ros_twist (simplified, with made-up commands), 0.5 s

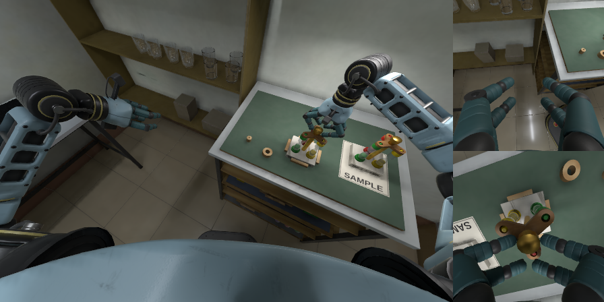R 499 -303 131, 1 2 -100, 64 77 2, 30, tips 19 -23 109, 19 23 110, -19 12 105, -19 -10 104. L 461 278 203, 58 -34 -74, -50 -86 0, 43, tips 19 29 131, 19 -30 131, -19 -29 131, -19 29 131. Base. Camera 123 5 553, 54 3 -84, 6 -100 0

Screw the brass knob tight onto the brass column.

right_twist: {linear: {x: 0.007, y: 0.032, z: 0.002}, angular: {x: -0.02, y: -0.05, z: 1.73}}
right_gripper: {position: 0.034}
right_thumb: {thumb_x: 0.000, thumb_y: 0.002, thumb_z: -0.002}
right_index: {index_x: 0.000, index_y: -0.005, index_z: -0.004}
right_middle: {middle_x: 0.000, middle_y: 0.007, middle_z: 0.006}
right_ring: {ring_x: 0.000, ring_y: -0.009, ring_z: 0.006}
left_twist: {linear: {x: 0.000, y: 0.000, z: 0.000}, angular: {x: 0.00, y: 0.00, z: 0.00}}
left_gripper: {position: 0.042}
left_thumb: {thumb_x: 0.000, thumb_y: 0.000, thumb_z: 0.000}
left_index: {index_x: 0.000, index_y: 0.000, index_z: 0.000}
left_middle: {middle_x: 0.000, middle_y: 0.000, middle_z: 0.000}
left_ring: {ring_x: 0.000, ring_y: 0.000, ring_z: 0.000}
cmd_vel: {linear: {x: 0.000, y: 0.000}, angular: {z: 0.000}}
